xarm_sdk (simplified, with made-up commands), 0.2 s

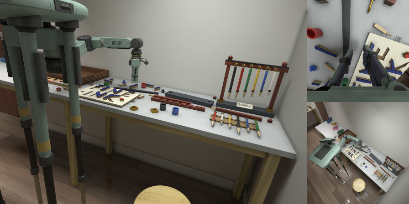R 567 -342 902, -1 0 -100, -100 -4 1, 29. Base. Camera -710 -598 1243, 93 8 -36, 12 -99 8
arm.set_servo_cartesian([566.6, -341.7, 901.5, 179.6, 0.0, -87.6])
arm.set_gripper_position(203)
base.move(0.0, 0.0, 0.0)

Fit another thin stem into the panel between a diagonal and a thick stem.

arm.set_servo_cartesian([616.6, -367.6, 901.7, 180.2, -0.2, -94.1])
base.move(0.0, -0.1, 0.0)
